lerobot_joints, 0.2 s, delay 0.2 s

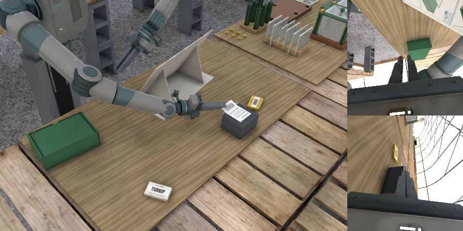R joints 72 10 -104 46 -124 -18 -44, 906 77 88, 66 74 -15, 32 -8 94, 0. L joints 97 31 -106 113 129 -36 -54, 468 -73 202, -27 -72 -64, 93 -37 2, 13. Torso joints 760. Base. Camera 1313 -1022 1083, -38 63 -68, 85 53 2
{"right_j1.pos": 71.6, "right_j2.pos": 9.7, "right_j3.pos": -103.5, "right_j4.pos": 45.8, "right_j5.pos": -123.9, "right_j6.pos": -18.1, "right_j7.pos": -44.1, "right_grip.pos": 0, "left_j1.pos": 97.1, "left_j2.pos": 30.6, "left_j3.pos": -106.2, "left_j4.pos": 113.2, "left_j5.pos": 129.2, "left_j6.pos": -36.1, "left_j7.pos": -54.0, "left_grip.pos": 10, "t1.pos": 760.1, "forward.pos": 0.0, "left.pos": 0.0, "turn_left.pos": 0.0}

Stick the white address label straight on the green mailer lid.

{"right_j1.pos": 73.9, "right_j2.pos": 12.3, "right_j3.pos": -101.1, "right_j4.pos": 52.3, "right_j5.pos": -122.6, "right_j6.pos": -12.9, "right_j7.pos": -45.7, "right_grip.pos": 0, "left_j1.pos": 97.2, "left_j2.pos": 30.6, "left_j3.pos": -106.3, "left_j4.pos": 113.5, "left_j5.pos": 129.1, "left_j6.pos": -36.0, "left_j7.pos": -53.9, "left_grip.pos": 10, "t1.pos": 760.0, "forward.pos": 0.0, "left.pos": 0.0, "turn_left.pos": 0.0}
